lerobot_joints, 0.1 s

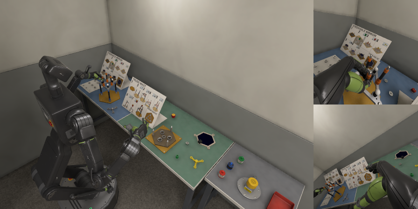R joints -14 39 73 122 -66 91 -132, 275 -381 377, 23 92 -31, 97 -25 0, 96, tips 15 -12 123, 21 106 124, 4 106 125, -13 107 122, -28 104 102. L joints 10 31 20 118 28 -74 69, 518 394 227, 62 -45 -64, -58 -81 0, 4, tips 15 -35 124, 23 -53 125, 7 -56 126, -10 -43 57, -21 -41 52. Torso joints 439. Base. Camera -196 -995 1141, 57 54 -63, 71 -70 4
{"right_j1.pos": -14.3, "right_j2.pos": 39.1, "right_j3.pos": 72.6, "right_j4.pos": 122.1, "right_j5.pos": -66.4, "right_j6.pos": 90.7, "right_j7.pos": -132.3, "right_grip.pos": 100, "right_thumb_x.pos": 15.0, "right_thumb_y.pos": -12.1, "right_thumb_z.pos": 123.0, "right_index_x.pos": 21.1, "right_index_y.pos": 105.7, "right_index_z.pos": 124.2, "right_middle_x.pos": 4.0, "right_middle_y.pos": 106.3, "right_middle_z.pos": 125.3, "right_ring_x.pos": -12.5, "right_ring_y.pos": 106.7, "right_ring_z.pos": 121.6, "right_little_x.pos": -28.1, "right_little_y.pos": 104.4, "right_little_z.pos": 102.2, "left_j1.pos": 9.5, "left_j2.pos": 30.7, "left_j3.pos": 19.5, "left_j4.pos": 117.8, "left_j5.pos": 28.4, "left_j6.pos": -74.3, "left_j7.pos": 69.0, "left_grip.pos": 4, "left_thumb_x.pos": 15.4, "left_thumb_y.pos": -35.4, "left_thumb_z.pos": 124.2, "left_index_x.pos": 22.9, "left_index_y.pos": -53.2, "left_index_z.pos": 124.9, "left_middle_x.pos": 7.3, "left_middle_y.pos": -56.1, "left_middle_z.pos": 125.7, "left_ring_x.pos": -10.0, "left_ring_y.pos": -42.6, "left_ring_z.pos": 56.9, "left_little_x.pos": -21.5, "left_little_y.pos": -41.5, "left_little_z.pos": 51.7, "t1.pos": 439.4, "forward.pos": 0.0, "left.pos": 0.0, "turn_left.pos": 0.0}

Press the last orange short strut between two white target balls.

{"right_j1.pos": -14.3, "right_j2.pos": 39.2, "right_j3.pos": 72.5, "right_j4.pos": 122.1, "right_j5.pos": -66.5, "right_j6.pos": 90.6, "right_j7.pos": -132.2, "right_grip.pos": 100, "right_thumb_x.pos": 14.9, "right_thumb_y.pos": -12.0, "right_thumb_z.pos": 123.1, "right_index_x.pos": 21.1, "right_index_y.pos": 105.6, "right_index_z.pos": 124.2, "right_middle_x.pos": 3.9, "right_middle_y.pos": 106.3, "right_middle_z.pos": 125.3, "right_ring_x.pos": -12.6, "right_ring_y.pos": 106.7, "right_ring_z.pos": 121.6, "right_little_x.pos": -28.2, "right_little_y.pos": 104.3, "right_little_z.pos": 102.2, "left_j1.pos": 8.6, "left_j2.pos": 30.0, "left_j3.pos": 19.2, "left_j4.pos": 116.9, "left_j5.pos": 27.9, "left_j6.pos": -73.4, "left_j7.pos": 68.6, "left_grip.pos": 0, "left_thumb_x.pos": 16.9, "left_thumb_y.pos": -59.2, "left_thumb_z.pos": 114.5, "left_index_x.pos": 20.5, "left_index_y.pos": -42.2, "left_index_z.pos": 120.3, "left_middle_x.pos": 5.3, "left_middle_y.pos": -43.1, "left_middle_z.pos": 118.7, "left_ring_x.pos": -10.0, "left_ring_y.pos": -42.7, "left_ring_z.pos": 56.5, "left_little_x.pos": -21.9, "left_little_y.pos": -41.5, "left_little_z.pos": 51.4, "t1.pos": 439.2, "forward.pos": 0.0, "left.pos": -0.2, "turn_left.pos": 0.0}
